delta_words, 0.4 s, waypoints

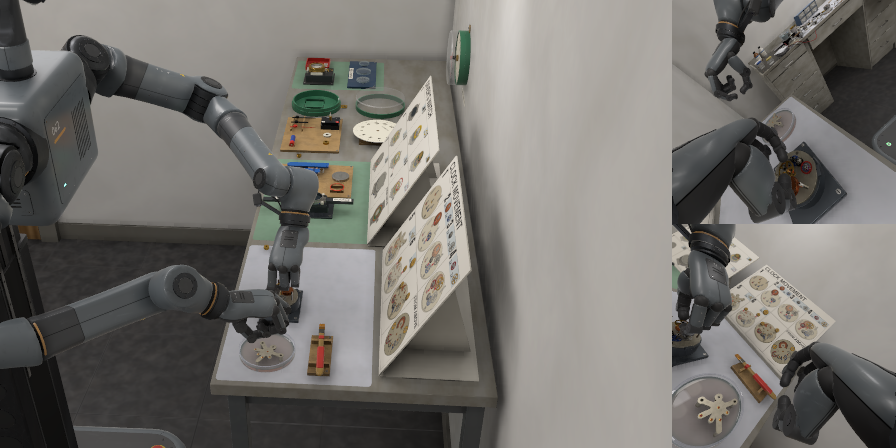R -114 979 1125, 30 95 8, 92 -31 25, 3, tips 17 32 107, 25 60 109, 6 44 74, -13 40 66. L -107 1040 1341, 0 100 1, 16 -1 99, 7, tips 17 -29 107, 25 -61 109, 6 -44 68, -13 -41 60. Base. Camera 1092, 0 55 84, 100 -1 0

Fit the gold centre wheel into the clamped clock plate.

R right 0 open 1t500499500i500500500m500500500r500500500 L down 7 near 1 close 3t501498499i500503499m500500500r500500500 B500500500
